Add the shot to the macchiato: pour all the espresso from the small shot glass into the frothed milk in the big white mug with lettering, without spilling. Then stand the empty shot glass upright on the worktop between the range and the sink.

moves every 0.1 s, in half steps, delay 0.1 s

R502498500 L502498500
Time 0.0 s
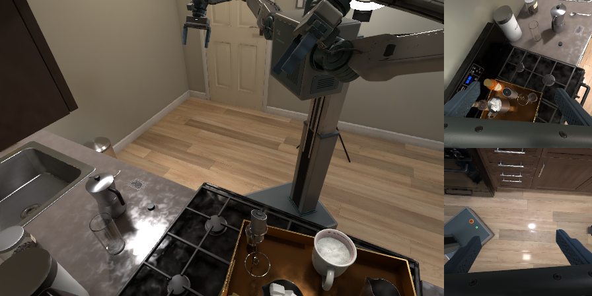C539 R460594571479590462407493535110e533547658 L526551373438573471504539592110e644537367

R502492500 L502492500e500494500
R502478502e500482500 L504480500e500480500
R504460502e500466500 L504460502e502460504
R504444502e502446498 L504444502e504440510
R504436502e506426494 L504434502e507426516
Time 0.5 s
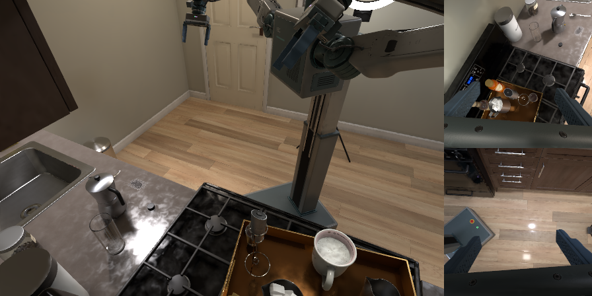C539 R460589571479590462407494535110e533544658 L526547373438573472504539592110e644534367

R502440502e504434496 L504440502e504434510
R502446500e500444498 L502446502e500446502
R502456500e494464504 L502456500e493464486
R502470500e492480506 L500470500e491484482
hold
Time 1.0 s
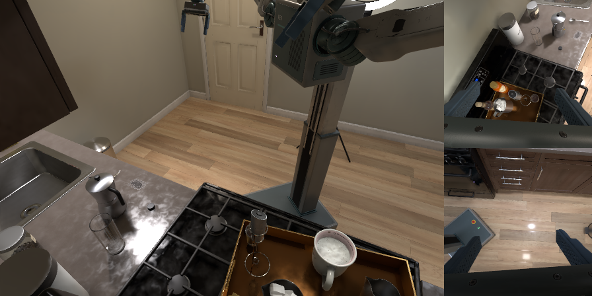C539 R460578571479590462407493535110e534531658 L526535373438573471504539592110e644521369

R502494500
hold
hold
hold
hold
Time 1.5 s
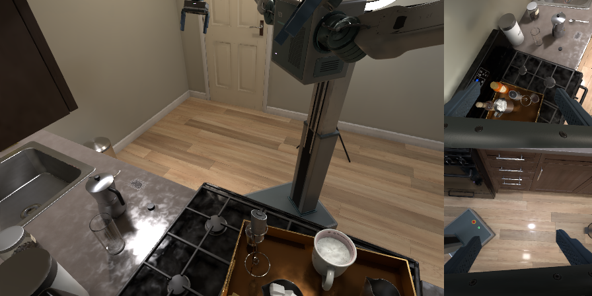C539 R460577571479590462407493535110e533531658 L526534373438573471504539592110e644520367

hold
L494504504502504500500
L485512513504510500500
L471524527508518502500
L460534540512526504500
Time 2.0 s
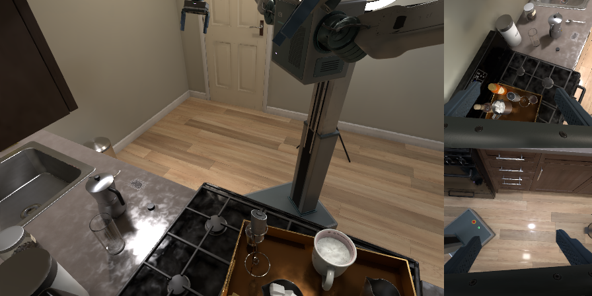C539 R460577571479590462407493535110e533530658 L524535375437574475507538592110e643520367

L450544552516534505500
L441552562522538507500
L435558571526542509500
L431560581531544515500
L431558587537544521500
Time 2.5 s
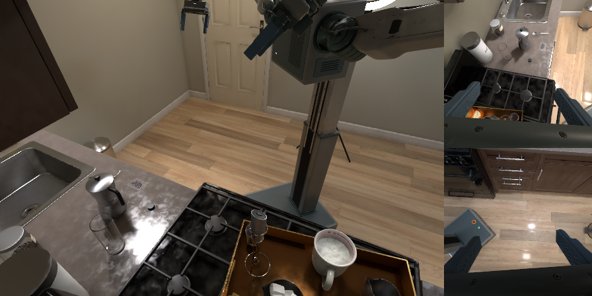C539 R460577571479590462407493535110e533530658 L512546387431572503530525592110e636523362

L434556589541540524500
L437552585545534528500
L439548575547526534500
L442546558550516538500
L445546536550502538500
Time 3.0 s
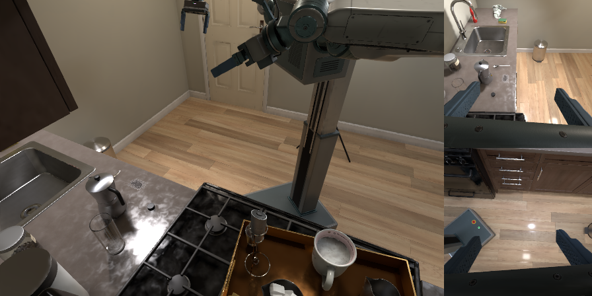C539 R460577571479590462407493535110e533531658 L497559405425550542551505586110e626532355

L450550512550488536500e471582475
L455558486545474532500e479576481
L464572461541462528500e487580487
L475588437535450521500e498582492
L491608418528442511500e506582498
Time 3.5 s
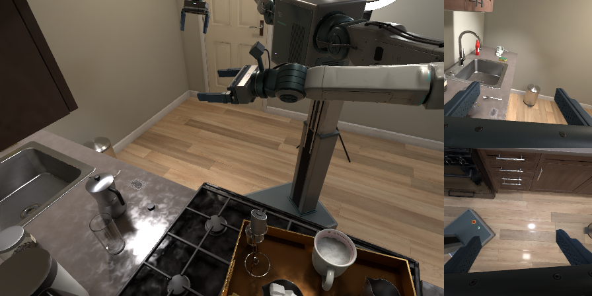C539 R460577571479590462407493535110e533531658 L486572404410514542540486591110e619550350

L510628404522434499500e512576504
L530644399513430487500e524570509
L554656400507430478500e528562511
L574662405503432470500
L593662414499438464500
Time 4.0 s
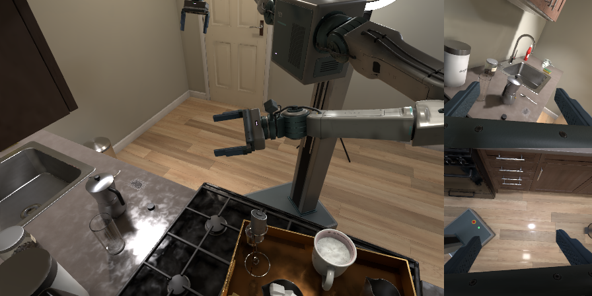C539 R460577571479590462407493535110e533531658 L490602384401515496492473596110e623568350

L607656426496444458500
L614644439494450456500
L616626451494456456500
L611608463496462458500
L603588474496470462500
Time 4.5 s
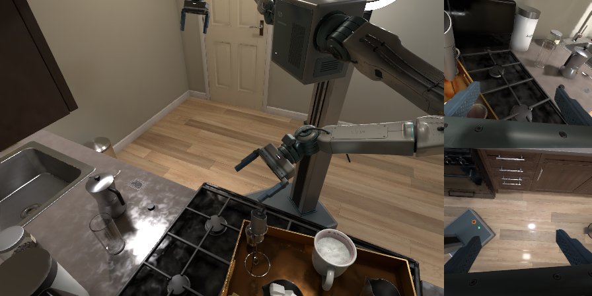C539 R460577571479590462407493535110e533531658 L515637368422544456446488584110e633578355

L585568483497478468500
L566548489497484476500
L544528494497490484500
L524512499500494490500
L510502500
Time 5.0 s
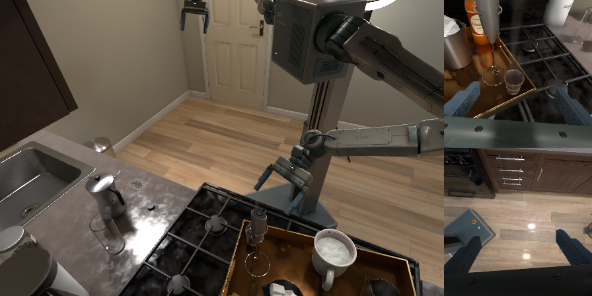C539 R460577571479590462407493535110e533531658 L528647366436555447436500577110e637581358

hold
hold
L502498500
L502498500500500502460
L498502496500500502460
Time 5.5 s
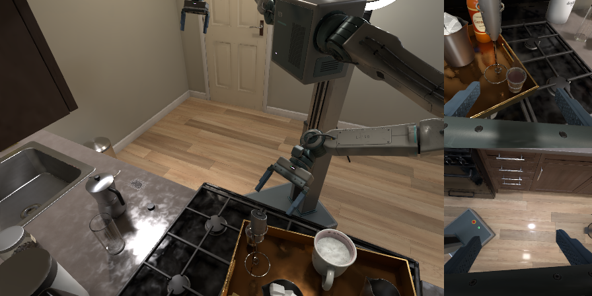C539 R460577571479590462407493535110e533531658 L528648366437556446435500576110e637580357

L492510490500500500460
L479524477502498498500
L467538467502496498500
L458550458504494498472
L452556458504494498500
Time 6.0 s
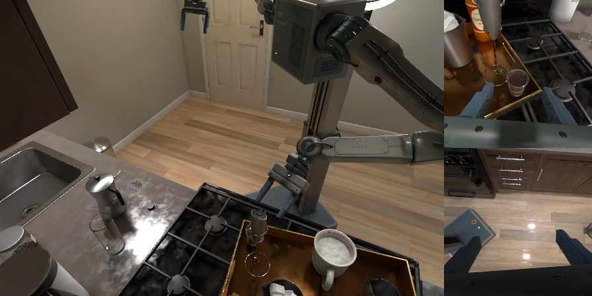C539 R460577571479590462407493535110e533531658 L524652361439557446434500575062e642595365

L454554460504494498500
L458550464
L467540469
L475530475
L483520483500500500500
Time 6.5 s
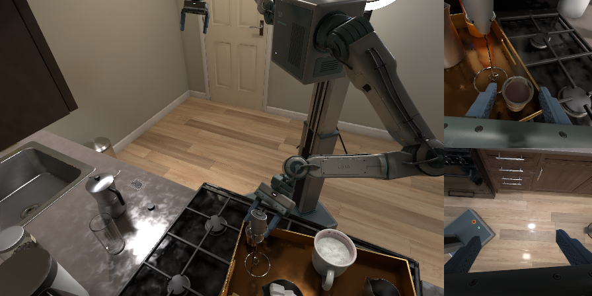C539 R460577571479590462407494535110e533530658 L514664353441559445432500573061e638622380

L490512488
L496506492
hold
hold
L502498500500500500460
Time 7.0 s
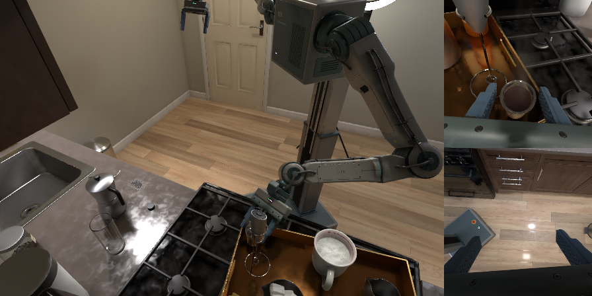C539 R460577571479590462407493535110e533531658 L512666351441559445432500573061e635627383

L502498500500500500460
L502498500500500500460
hold
L502498500500500500460
L502498500500500500490
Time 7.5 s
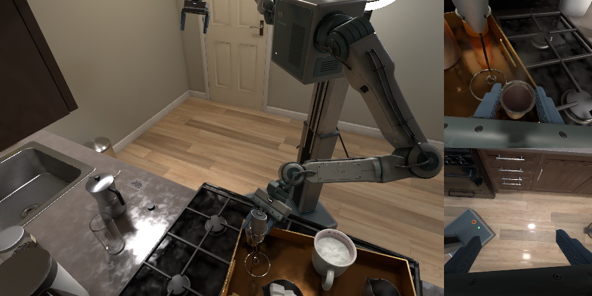C539 R460577571479590462407493535110e533531658 L512666351441559445432500573048e635627383

L502498500500500500490
L502498500500500500490
hold
hold
hold
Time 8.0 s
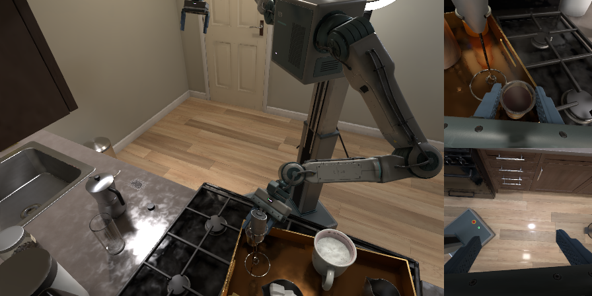C539 R460577571479590462407493535110e533531658 L512666351441560445432500573048e635627383

hold
hold
hold
hold
L504496500
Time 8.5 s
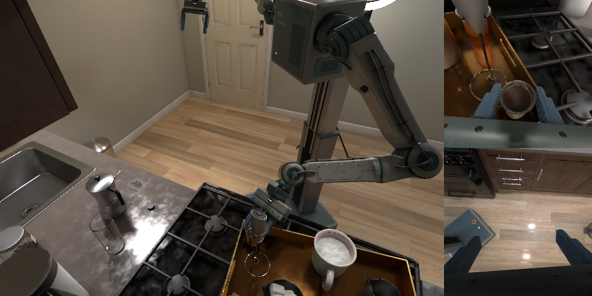C539 R460577571479590462407493535110e533531658 L512666351441560445432500573048e635627383

hold
hold
L504496502
hold
hold
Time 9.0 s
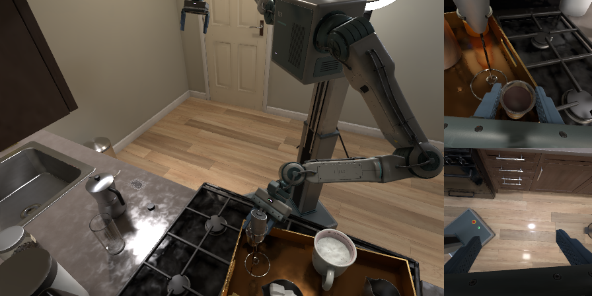C539 R460577571479590462407493535110e533531658 L512666351441560445432500573048e635627383

hold
L502490500
L502480500
L502462500
L502444502
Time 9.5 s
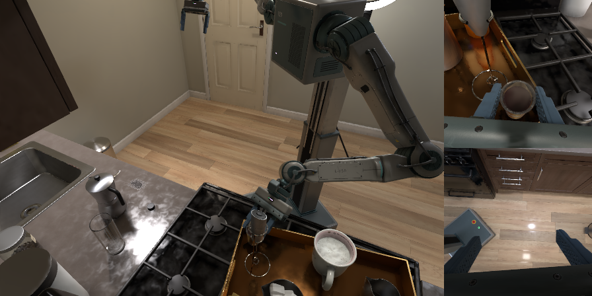C539 R460577571479590462407493535110e533531658 L513664351441560445432500573048e635626382

L506422500500498500500
L510406498500494500500
L522396491500482500500
L533396485500470500500
L553408476500454500500
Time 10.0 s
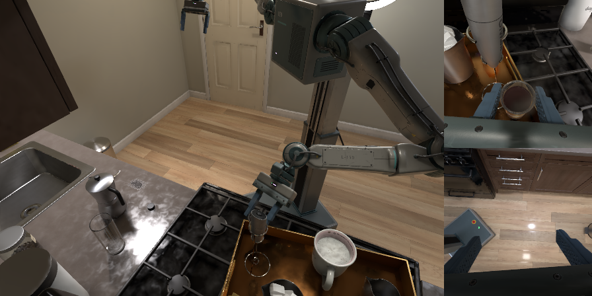C539 R460577571479590462407493535110e533531658 L515645349446560441426500567048e633603365

L569424467500442500500
L582446459498434500500
L590462454498430500500
L596476452500428500500
L600484452500428500500
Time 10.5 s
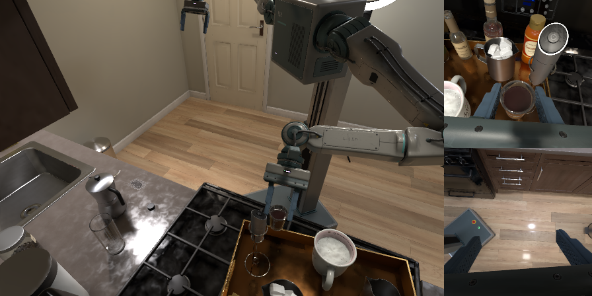C539 R460577571479590462407493535110e533531658 L529634342474560424405500532048e630592358

L602492454500430500500
L602496458500430500500
L597500464500434500500
L591500472500438500500
L577502481500448500500
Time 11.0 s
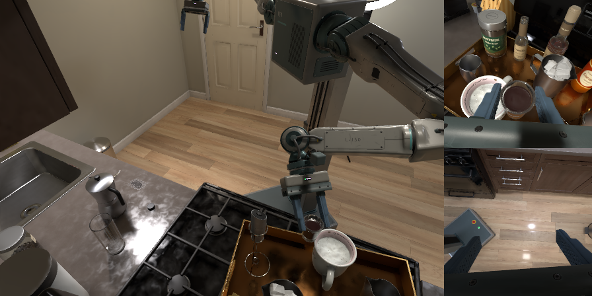C539 R460577571479590462407493535110e533531658 L550633333514560421402499482048e627580354

L562500489500456500500
L544500494500468500500
L530498499500480500500
L518496499500490500500
hold
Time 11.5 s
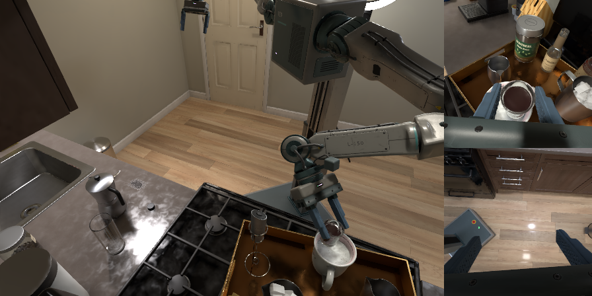C539 R460577571479590462407493535110e533531658 L560633330535560428410499456048e625573352

hold
L504498502
hold
hold
hold
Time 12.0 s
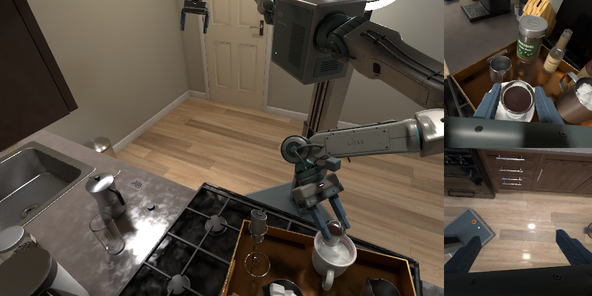C539 R460577571479590462407493535110e533531658 L561633331535560428411500455048e624569351

hold
hold
hold
hold
hold
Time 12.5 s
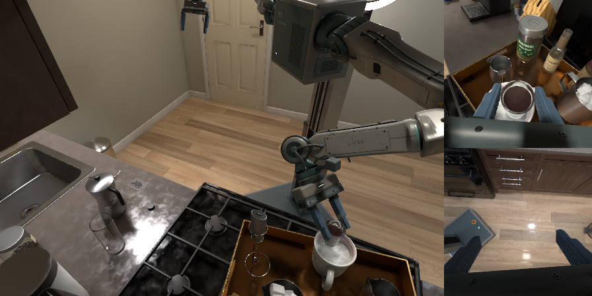C539 R460577571479590462407493535110e533531658 L561633330535560428410500455048e624569351

hold
hold
hold
hold
L502496502502498500500
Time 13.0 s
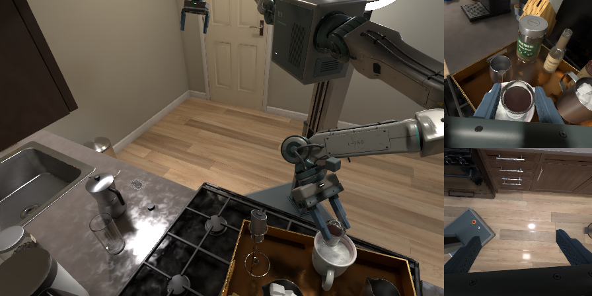C539 R460577571479590462407493535110e533531658 L561633330535560428410500455048e624569351

L502498502506494502500
L502498504512486504500
L504500504518480505500
L502500506526474505500
L502502508530472505500
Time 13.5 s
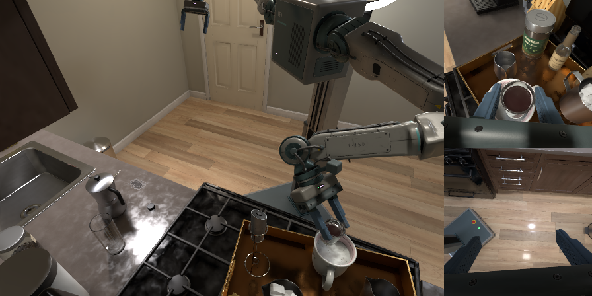C539 R460577571479590462407493535110e533531658 L561634331541568439416503446048e624572351

L500502512534470507500
L500502512536472507500
L498500510538474504500
L498502510540476504500
L500504508540478504500
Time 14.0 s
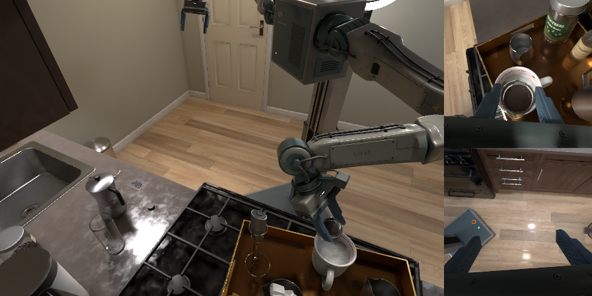C539 R460577571479590462407493535110e533531658 L560635333548581466427515433048e623574351

L502502504540480504500
L504502502538484506500
L504502502536488507500
L504502502532490507500
L502502502530492507500
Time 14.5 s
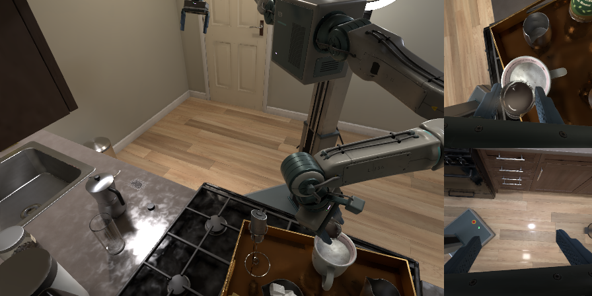C539 R460577571479590462407493535110e533531658 L560636333547588498435533432048e622574351

L502502502526494507500
L504504500526496507500
L504504500526498507500
L504504500526500507500
L502504502524500509500
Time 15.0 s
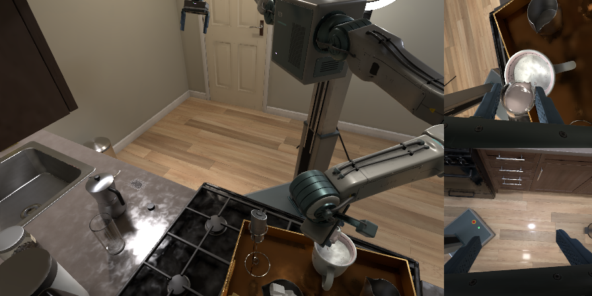C539 R460577571479590462407493535110e533531658 L560638333543589518436544437048e622576351

L504504502524500511500
L504506500524500511500
L504506500525500513500
L502506500525502513500
L502506500523502515500
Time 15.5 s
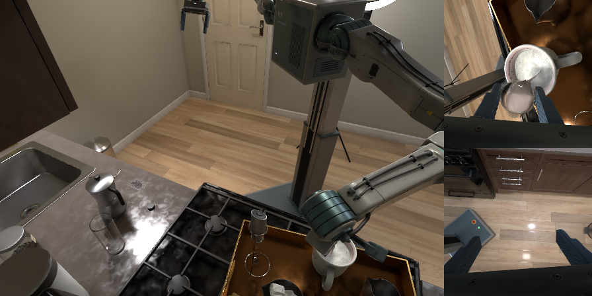C539 R460577571479590462407493535110e533531658 L560640333536587535432550446048e622579352

L502506502523502515500
L502506500521502515500
L502506502521502517500
L502504502521504519500
L502502502521504519500
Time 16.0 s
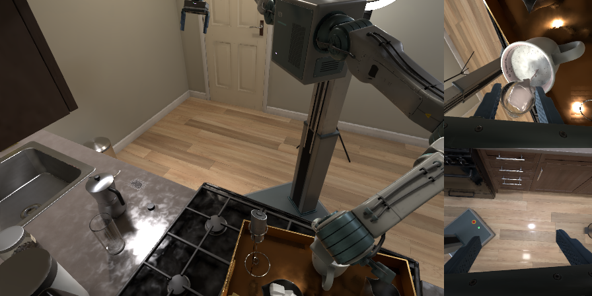C539 R460577571479590462407493535110e533531658 L560642332526583549425549456048e622581352

L502502502521504519500
L502502502519502519500
L502500502519502521500
L502498502517502523500
L502496500517500525500
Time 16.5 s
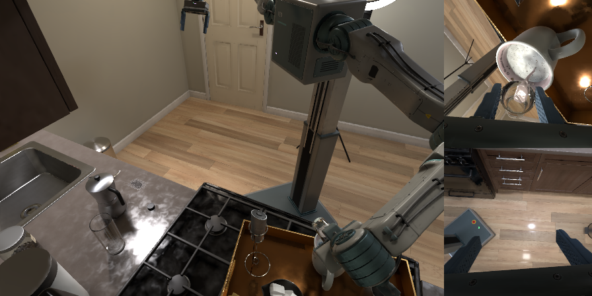C539 R460577570479590462407493535110e533531658 L560643332514578562416543466048e623581352

L502496500519500527500
L502496500521500531500
L502496500521500531500
L502496500517498531500
L502496500513498523500
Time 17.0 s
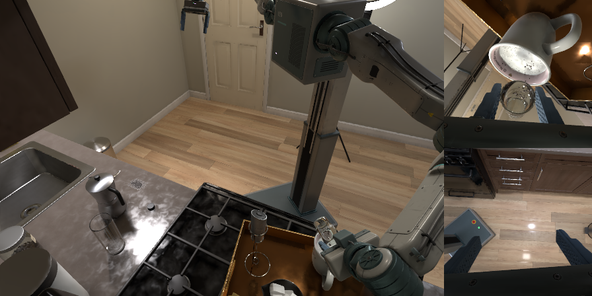C539 R460577571479590462407493535110e533531658 L560643332500570572409530471048e624580352

L502496500509498518500
hold
hold
hold
hold
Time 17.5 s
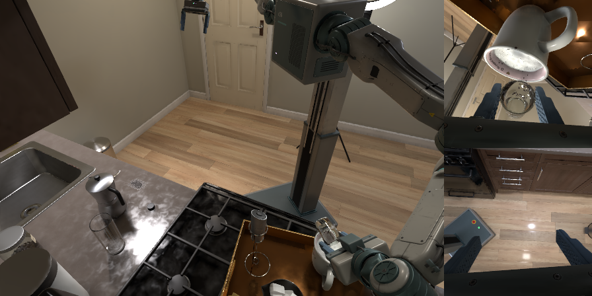C539 R460577571479590462407493535110e533531658 L560643331492565575407522471048e624580353

hold
L502496504
L502496506
hold
hold
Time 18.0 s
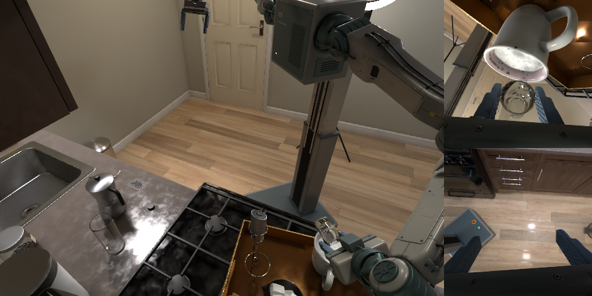C539 R460577571479590462407493535110e533531658 L560643332492565575407522471048e624579353

L502496504
hold
hold
hold
hold
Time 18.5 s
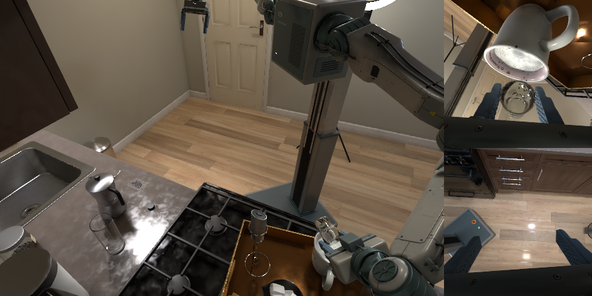C539 R460577571479590462407493535110e533531658 L560643332492565575407522471048e624579352

hold
L500496506498502496500
L500496510496504488500
L497496516487506477500
L495494522479508467500
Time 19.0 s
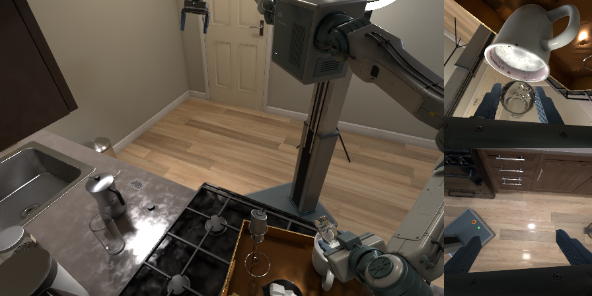C539 R460577571479590462407493535110e533531658 L560643333496567574407525472048e624579352

L493492524466510459500
L491490524456510456500
L489488520448510460500
L485484517443510466500
L483482513439512474500
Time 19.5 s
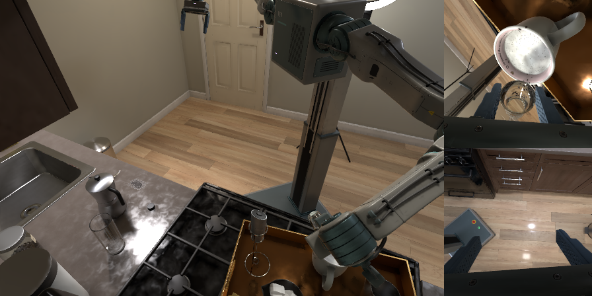C539 R460577571479590462407493535110e533531658 L557642337523583551416543468048e623578352

L476480509435514483500
L470480511436516493500
L465478513436520501500
L457480518440528510500
L449482524445536516500
